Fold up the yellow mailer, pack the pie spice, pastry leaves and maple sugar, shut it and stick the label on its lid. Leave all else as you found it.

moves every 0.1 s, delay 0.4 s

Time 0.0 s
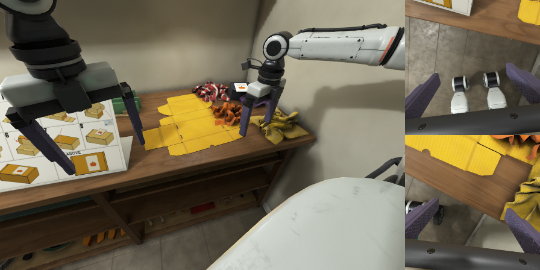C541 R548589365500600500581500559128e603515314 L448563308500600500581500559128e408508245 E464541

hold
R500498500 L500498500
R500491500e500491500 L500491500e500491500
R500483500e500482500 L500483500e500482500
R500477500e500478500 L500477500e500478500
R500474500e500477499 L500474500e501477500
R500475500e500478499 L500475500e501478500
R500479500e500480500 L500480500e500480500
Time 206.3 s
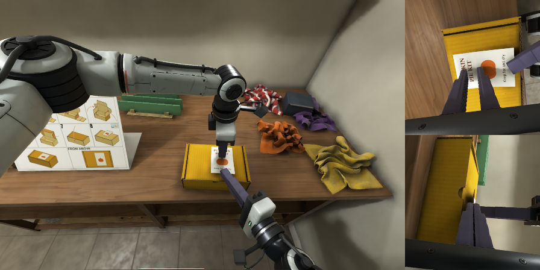C549 R515612311457519588501402521000e608595211 L516613329505600503495503400018e443529304 E500549

hold
R503501500500499500500
R515500496500494501500
R528497492500490502500 L500503500
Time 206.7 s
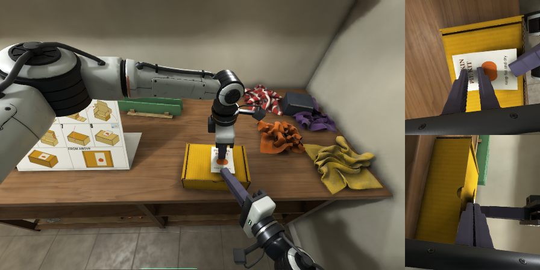C549 R515611311457519588501402521010e608595212 L516615329505600502495503400018e443530304 E500549

R536495493500492502500e538453492 L500496499
R540491497500495501530 L499488496
R544484501 L498486487
R546478502500499500500 L498491477
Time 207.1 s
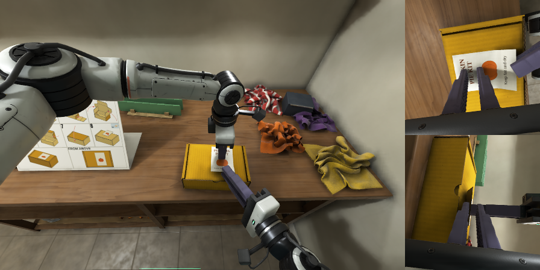C549 R518611310454518587501402521014e612591212 L516615329505600503495503400018e443530304 E500549

R536476503 L499497477
R521478504501500501500e515455517 L499501480
R515480504501501502500e502482488 L499503482
R514483503501501501500e492504464 L499506484
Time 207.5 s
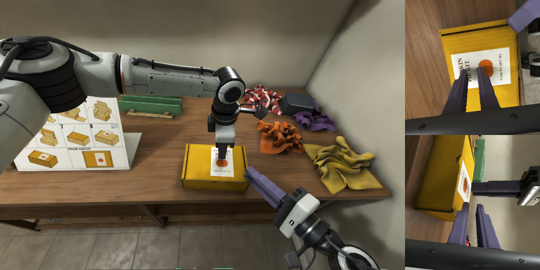C549 R535607308446518582500402521014e628569209 L515612326505600503495503400018e441528304 E500549

R510491502e492508472 L499513490e502503500
R504497501e497503490 L500518497
L500512500
L499499500
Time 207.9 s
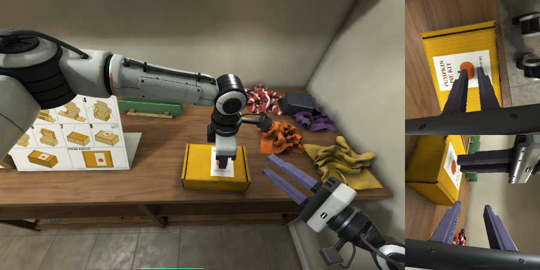C549 R546597309444518581501402522044e635549213 L515612316505600503495504400018e439526303 E500549

L497483499
L489467498500500500540
L468466494500500500540
L450474491500500499540e446480490
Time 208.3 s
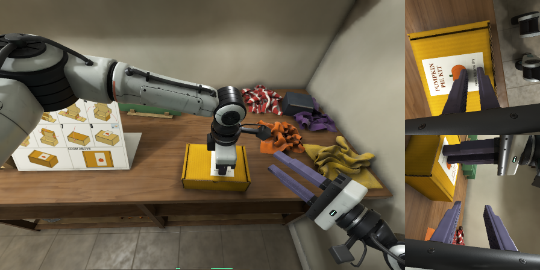C549 R549595310445517581501402521044e633551206 L515616314505600503496504400018e440528304 E500549

L442481489499500499540e439484485
L439484488499500499540e438490479
L439485488499500499531e438494473
L439485488
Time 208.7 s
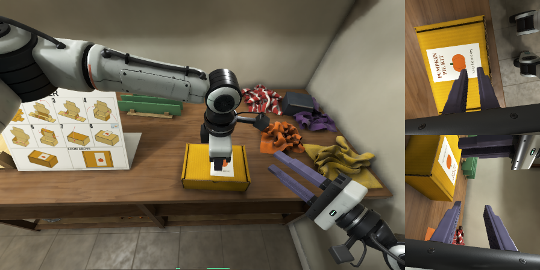C549 R549595310445517582501402521044e632551206 L508605313505600504495504400018e431522302 E500549

L439485488499500500500
L439485489
L438485488499500500500e450506450
L438485488e454508445
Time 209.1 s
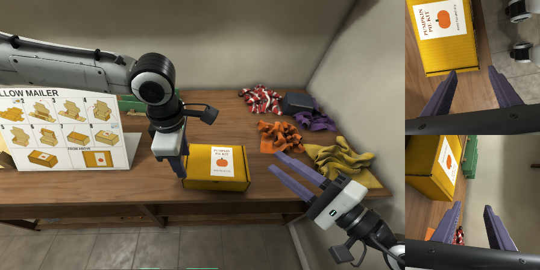C549 R549595310445517582501402521044e633551206 L482597308508600504496504400071e404517293 E500549

L438485488500500500500e461514442
L441486489e469516444
L448488490499501500500
L460490493
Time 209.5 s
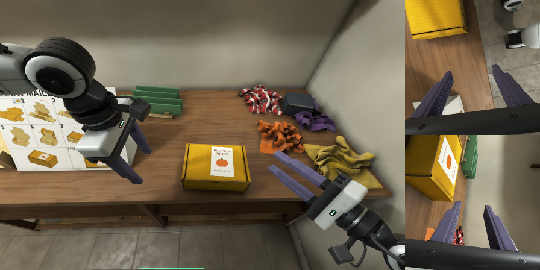C549 R549595310445517582501402521044e633551206 L456591303509600503496504400077e379519273 E500549

L478495497
L493499499
hold
hold
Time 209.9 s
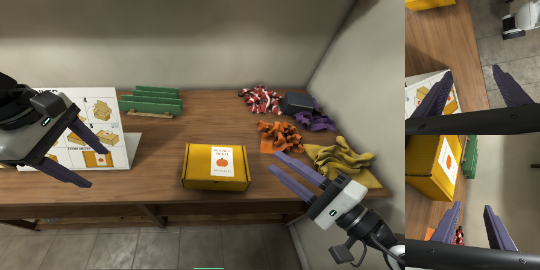C549 R549595310445517582501402521044e633551206 L431585298511599503495504400077e365526249 E500549

B500500503
B500500514
B500500531
R499500501 L499500499500499500500 B500500546
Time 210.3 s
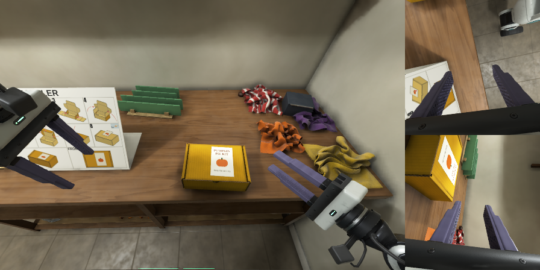C549 R549595310445517582501402521044e633551206 L425583297510599503495503400077e364528244 E500549

B500500550
L499500500 B500500542
B500500526
hold
